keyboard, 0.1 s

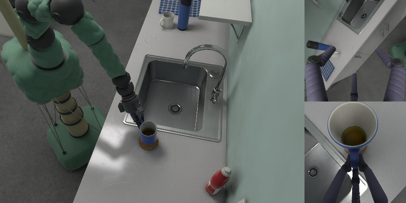R -46 917 519, 33 82 -47, -46 -29 -84, 16. L -279 672 1220, 66 68 -33, -59 18 -79, 102. Camera 1162, 1 81 58, 100 -1 0

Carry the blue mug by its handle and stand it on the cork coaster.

R> f6 s1 x16
